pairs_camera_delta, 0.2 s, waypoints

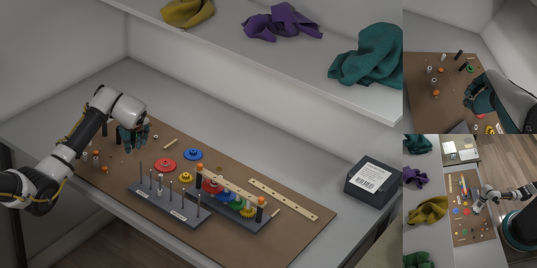R -205 35 1888, -5 80 60, -1 -60 80, 6, tips 15 36 124, 21 57 125, 4 57 126, -12 51 122, -28 54 109. Base. Camera 1263, 5 -80 -60

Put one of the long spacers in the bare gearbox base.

position x=+30 y=-1 z=-41 rotation rx=-0.1 ry=+0.6 rz=+0.5 grip=-6 thumb thumb_x=+0 thumb_y=+3 thumb_z=-1 index index_x=+0 index_y=-1 index_z=-1 middle middle_x=+0 middle_y=-1 middle_z=-1 ring ring_x=+0 ring_y=+0 ring_z=+0 little little_x=+0 little_y=+1 little_z=+0 | base forward=+0 left=+0 turn_left=+0.0
